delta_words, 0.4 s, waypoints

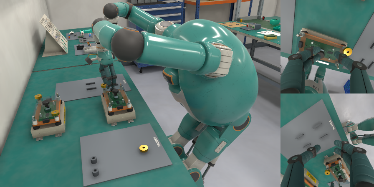R -149 388 1148, -1 100 0, 98 1 -17, 35, tips 0 -27 146, 12 26 147, -12 26 147. L -160 414 903, -1 100 0, -52 0 86, 35, tips 0 27 146, 12 -26 146, -12 -25 147. Base. Camera 1347, -2 46 89, 100 5 0

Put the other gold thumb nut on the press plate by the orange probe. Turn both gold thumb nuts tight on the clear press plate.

R near 1 ccw 49 open 1t500500500i500499500m500500500 L right 34 near 67 ccw 17 open 1i500500500m500499500 B500500500
